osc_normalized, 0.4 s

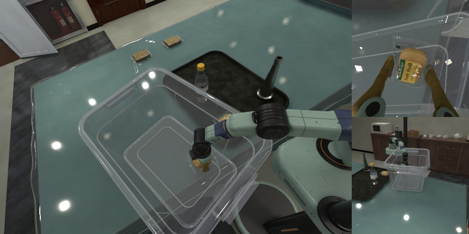R 276 334 34, 7 -1 -100, -100 5 -7, 69. Camera 21 449 756, 58 -11 -81, -38 -91 -14

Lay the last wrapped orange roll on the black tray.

[-0.050, 0.078, 0.560, 0.001, -0.026, 0.033, -0.38]
